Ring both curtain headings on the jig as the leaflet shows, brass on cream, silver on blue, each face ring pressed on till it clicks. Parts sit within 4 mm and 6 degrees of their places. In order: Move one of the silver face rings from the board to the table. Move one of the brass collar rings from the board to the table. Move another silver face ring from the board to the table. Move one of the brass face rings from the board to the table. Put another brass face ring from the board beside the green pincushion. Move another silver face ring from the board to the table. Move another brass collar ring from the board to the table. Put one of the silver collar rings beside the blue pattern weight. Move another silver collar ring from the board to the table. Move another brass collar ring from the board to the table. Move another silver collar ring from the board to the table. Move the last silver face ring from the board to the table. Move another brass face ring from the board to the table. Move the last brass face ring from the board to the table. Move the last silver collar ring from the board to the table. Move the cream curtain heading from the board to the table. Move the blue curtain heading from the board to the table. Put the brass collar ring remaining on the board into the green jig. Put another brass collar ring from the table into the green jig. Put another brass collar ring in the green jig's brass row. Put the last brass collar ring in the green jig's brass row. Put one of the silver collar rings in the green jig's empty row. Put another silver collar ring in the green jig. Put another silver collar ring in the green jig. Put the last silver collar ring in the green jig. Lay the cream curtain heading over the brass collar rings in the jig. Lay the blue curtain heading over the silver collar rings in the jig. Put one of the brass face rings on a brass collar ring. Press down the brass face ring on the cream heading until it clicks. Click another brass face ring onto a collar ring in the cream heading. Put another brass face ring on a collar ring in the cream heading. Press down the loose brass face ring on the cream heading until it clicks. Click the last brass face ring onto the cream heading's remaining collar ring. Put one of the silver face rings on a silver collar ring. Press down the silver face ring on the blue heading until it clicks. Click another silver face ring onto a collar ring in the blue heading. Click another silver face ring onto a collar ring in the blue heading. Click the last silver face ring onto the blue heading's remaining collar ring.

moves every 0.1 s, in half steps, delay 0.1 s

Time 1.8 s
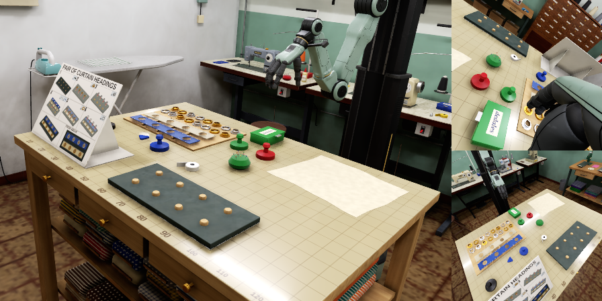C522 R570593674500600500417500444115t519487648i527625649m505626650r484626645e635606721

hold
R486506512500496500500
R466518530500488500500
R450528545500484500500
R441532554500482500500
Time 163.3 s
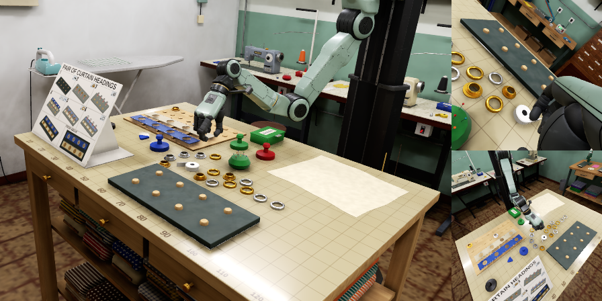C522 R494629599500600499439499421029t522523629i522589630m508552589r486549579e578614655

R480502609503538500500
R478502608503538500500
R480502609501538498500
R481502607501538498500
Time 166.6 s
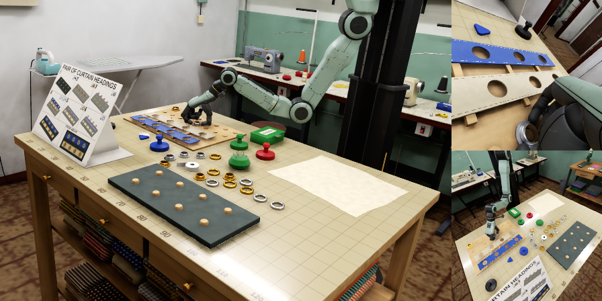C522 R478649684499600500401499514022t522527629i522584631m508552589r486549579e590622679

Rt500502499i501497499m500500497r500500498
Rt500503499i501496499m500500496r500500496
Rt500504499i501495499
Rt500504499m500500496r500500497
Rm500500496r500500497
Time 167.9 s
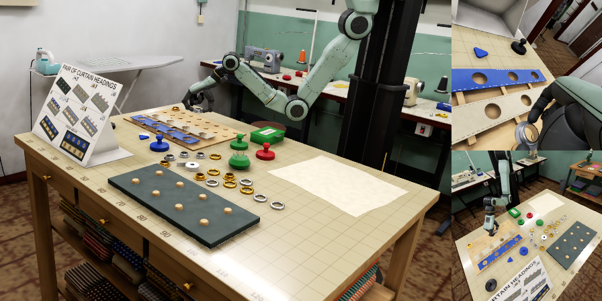C522 R480630672500600500401500514022t523527629i523584631m508553576r486551568e583619676

R513492393
R512498395500498500500
R512500395500496500500
R512500395m500501499r500501499
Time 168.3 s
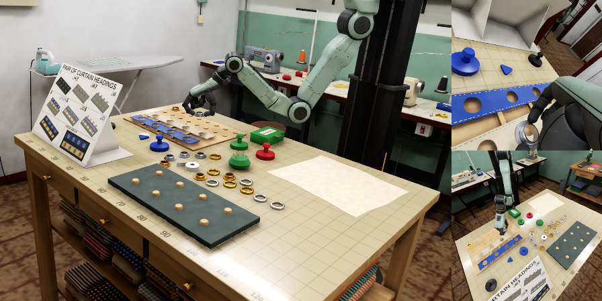C522 R483629648500600501401500512022t523527629i523584631m508553576r486551568e584619666

R513500393
R515500395497498500500
R514500396
R514500396500498500500
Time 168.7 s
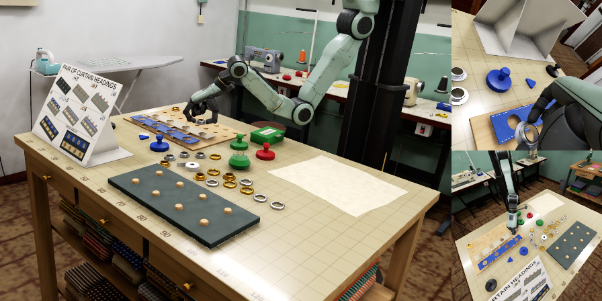C522 R485629627500600500401500511023t523527629i523584631m508554575r486552567e584617657

R512500395500496500500
R512500395
R512498395
R514502396498498499500
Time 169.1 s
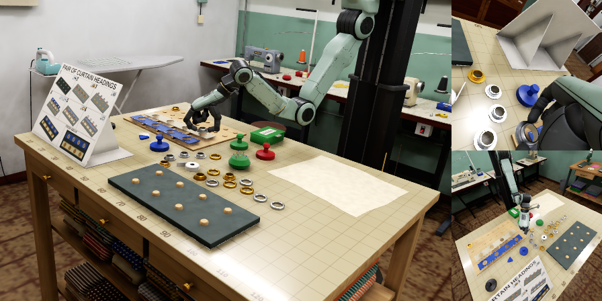C522 R488630604500600500400500509023t523527629i523584631m508554575r486552567e583613645

R513510401
R511524414499498502500
R508546449
R502564480
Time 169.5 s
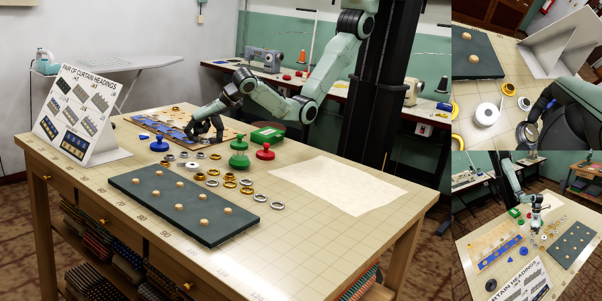C522 R490637585500600501400500508023t523527629i523584631m508554575r486552567e583610637

R500568497
R500562503
R500550503
R500534500
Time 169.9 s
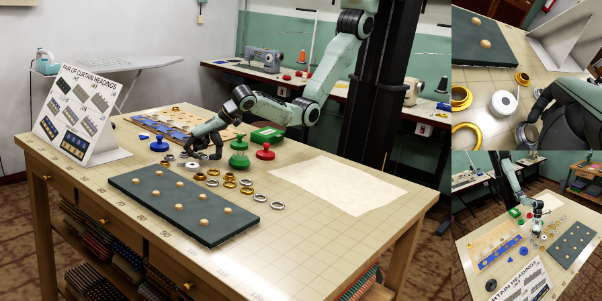C522 R490649585500600500400500508023t523527629i523584631m508554575r486552567e586613640

R500516500
hold
hold
Rt500503499i500496498
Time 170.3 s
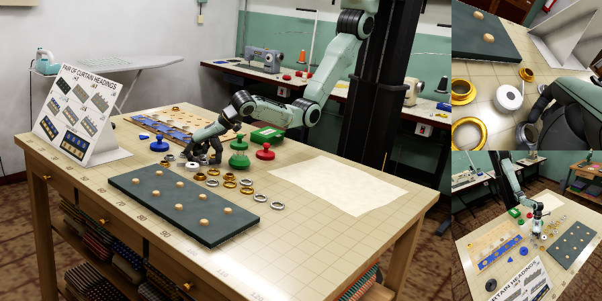C522 R490651585500600500400500508023t523527629i523584631m508554575r486552567e586613640

Rt500501500i500499500
R500498500t500499500i500501500
R500496500
R500496500t500498500i500502500
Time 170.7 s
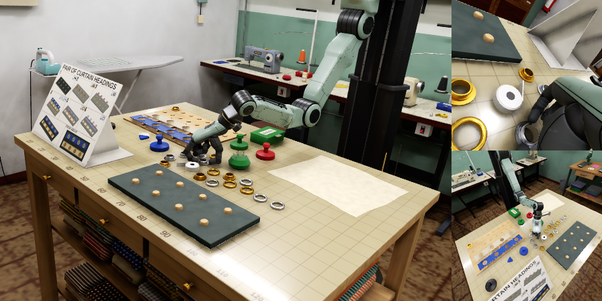C522 R490651585500600500400500508024t523527629i523585631m508554575r486552567e586613640

R500492500t499496500i499504500m500499506r500498505
R500472500t499498500m500499507r500499506
R500448500m500500507r500499506
R500432500m500500507r500499506
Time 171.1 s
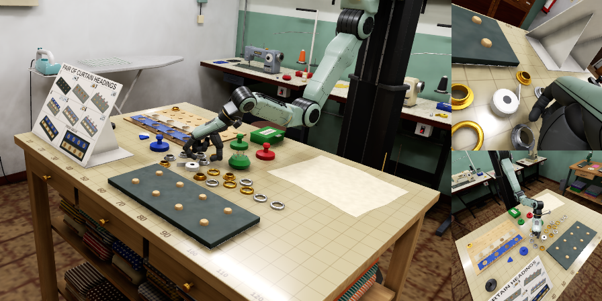C522 R490644585500600500400500508028t522524629i522588631m508553582r486551573e585612639

R500424500m500499506r500498505
R500436500m500499505r500498505
R500454500
R500474500
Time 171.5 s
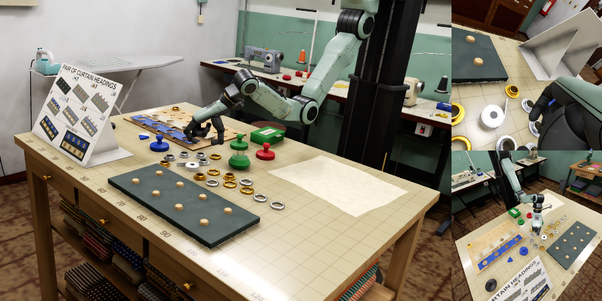C522 R491631585499600499400499508027t522524629i522588631m508552589r486548579e582609637

hold
hold
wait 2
Rt501498504i499504506
Rt501489514i498515515
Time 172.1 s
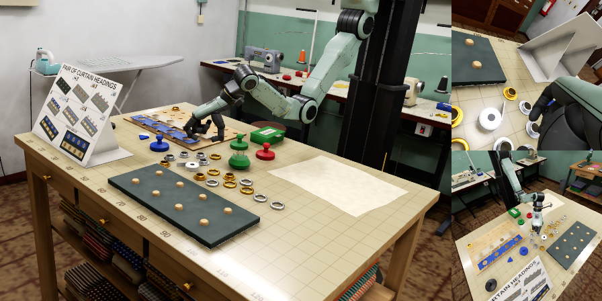C522 R491629585500600500400500508028t522524630i522590632m508552589r486548580e582609636

Rt501475519i498528517
Rt498468513i499530510
Rt498475504i500518502
Rt497487499i500507499
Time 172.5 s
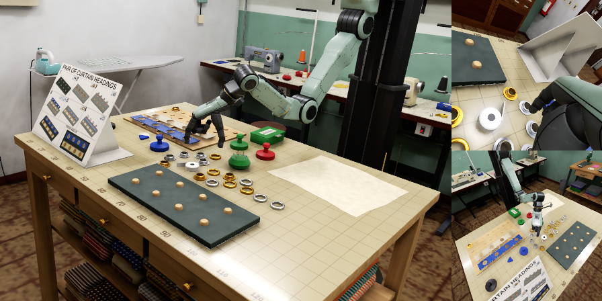C522 R491629585500600500400500508080t521490648i519624649m508552589r486548580e582609636

hold
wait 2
R490488527500492500500t500505501i500496501
R479478556501484498500t500508501i500490502
R471484578501476498500t500511501i500487502
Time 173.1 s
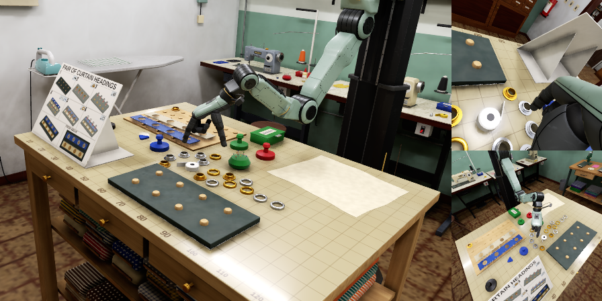C522 R488627591500600500400500502075t520492649i519620649m508552589r486548580e580610640

R466496591500472500500t500510500i500487501
R464500597500472500500t500510500i500489500
R465500596500472500500t500510500i500490500
R466500594498472499500t500511500i500490500
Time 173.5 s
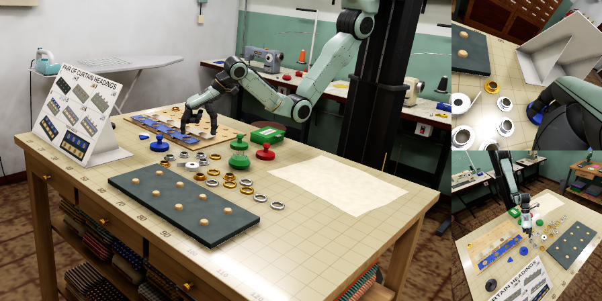C522 R481626612500600501402500480055t520505649i519604650m508552589r486548580e577612652

R465500596498472499500t500512500i500490500
R464498597500472500500t500511500i500489500
R465498596500472500500t500510500i500496500
R465500596500472500500t500502500i500496500
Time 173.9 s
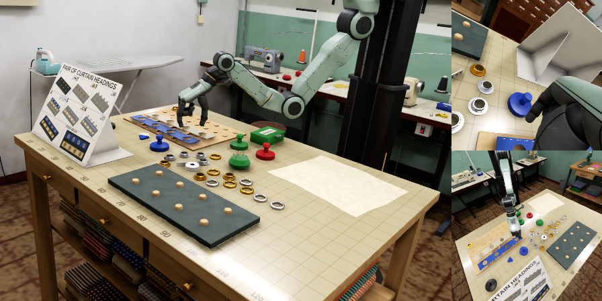C522 R473626633500600500409500458035t520519649i519592650m508552589r486548580e572611665

R465500596500472500500t500502500
R463500595500472500500i500496500
R465504596500472500500t500505499i501493499m500500498r500501498
R466510594500472500500t500502500i500499500m500500501r501500500
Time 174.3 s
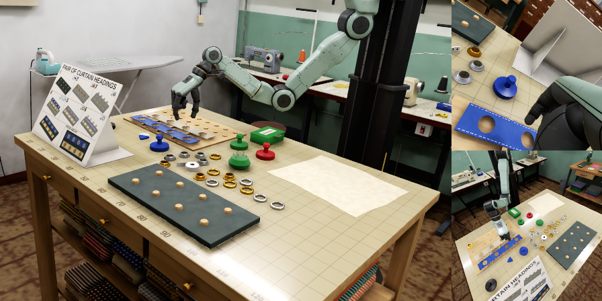C522 R466627652500600501419501441032t519520649i520590650m508552589r486548580e564606677

R467514590500472500500i500502500
R472516576499478502500r500500501
R479516559499484502500
R489508532500490500500
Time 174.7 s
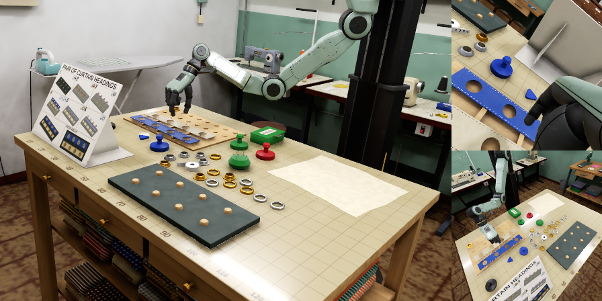C522 R459630672500600500433500426031t519522649i520590650m508552590r487548580e557598687

hold
R500500500
hold
R500504500
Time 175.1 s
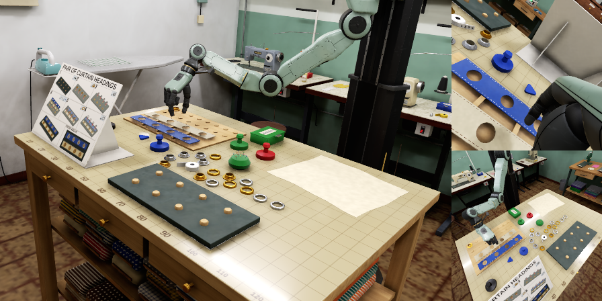C522 R458631673500600500434500425031t519522649i520590650m508552590r486549580e556597687

R500526500500502500500
R503550500502504501500
R503552500
R501540498
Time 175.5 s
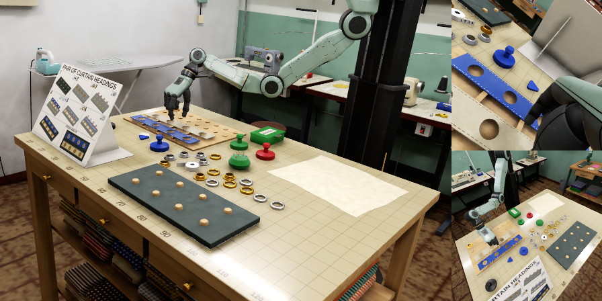C522 R459638673500600500433500426031t519522649i520590650m508552590r486549580e558600687

R500522500
hold
hold
hold
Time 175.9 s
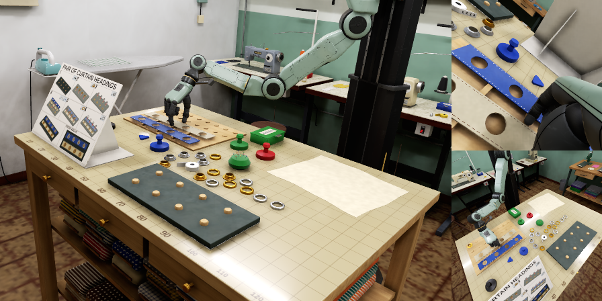C522 R459642673499600500433500426031t519522649i520590650m508552590r486549580e559600687

Rt500503500i500498500
Rt500506500i500495500
hold
Rt500505500i500495500
Rt500505500i500494500
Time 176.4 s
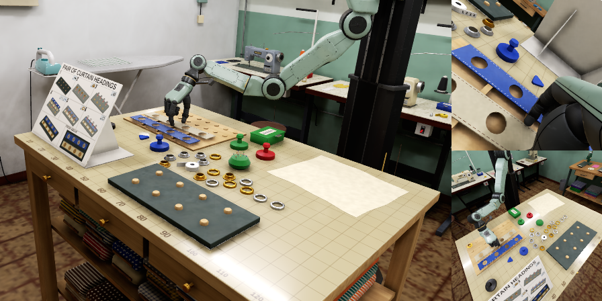C522 R459642673499600500433500426026t519526649i520588650m508552590r486549580e559600687

Rt500505500
Rt500506500i500493500
Rt500506500i501492500
Rt500506499i501492499
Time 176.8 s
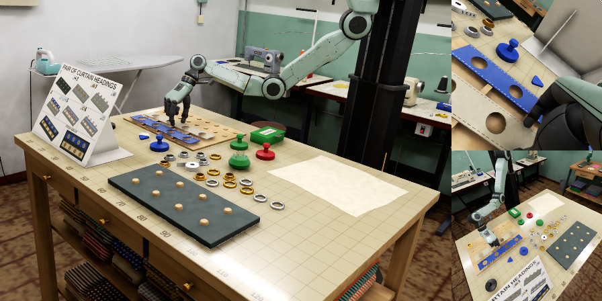C522 R458641673499600500433500426020t519529649i520584651m508552590r486549580e559600687

Rt500502499i501491499
Rt500508498i501490498m500500499
Rt501518496i503481495m500500496r500500497
Rt502527492i504473491r500500496
Rt503529491i505471490m500500496
Rm500500496r500500497
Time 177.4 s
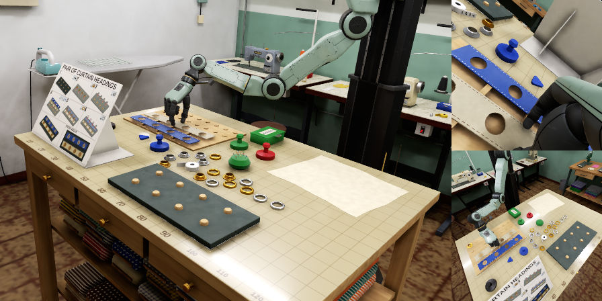C522 R458641673499600500433500426020t519529649i520583651m508553586r486549576e559600687

Rm500500496r500500497
Rm500500496r500500497
Rm500500496r500501497
Rm500500496r500501497
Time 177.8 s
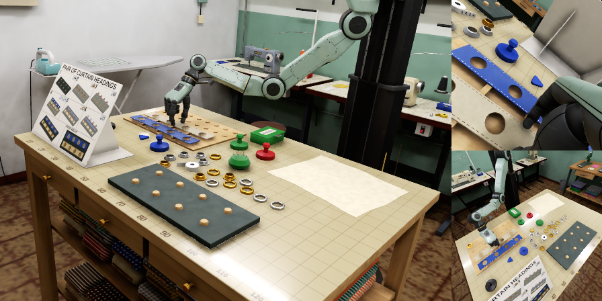C522 R458641673499600500433500426020t520529649i520583651m509553581r486549573e559600687

R502500501
R502468501m500501497r500501497
R504430498
R515410479
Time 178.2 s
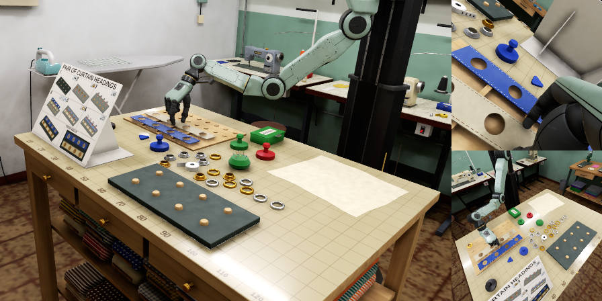C522 R459637673499600500433500426020t520529649i520583651m509553577r486550569e558599687

R529416457498502499500r500501498
R545450434500504497500
R557482415501504498500
R563496407501504498500
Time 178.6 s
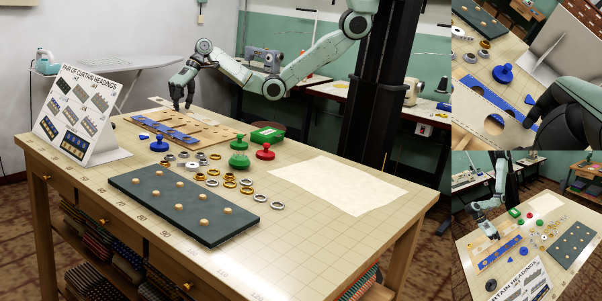C522 R466622662499600500431500428020t520529649i520583651m509554576r486551567e562604680

R564500408500504497500
R564502408498504499500
R563502410498504499500
R563500410
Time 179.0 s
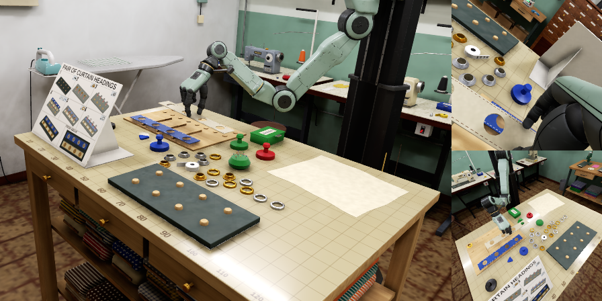C522 R480622642499600500428500430020t520529649i520583651m509554576r486551567e572612671

R563500410501504498500
R563500410
R563500410498504499500
R562502411498504499500
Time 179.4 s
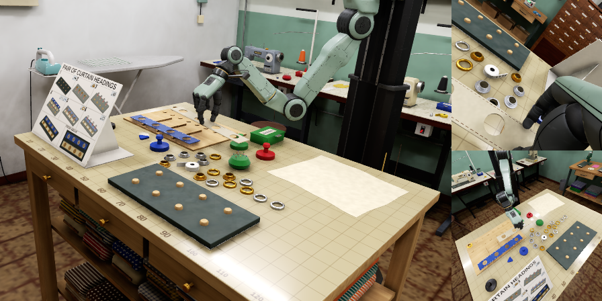C522 R496622619500600501426500433020t520529649i520583651m509554576r486551567e581617662

R560500410500504500500
R561500409498504499500
R563500410498504499500
R562500411
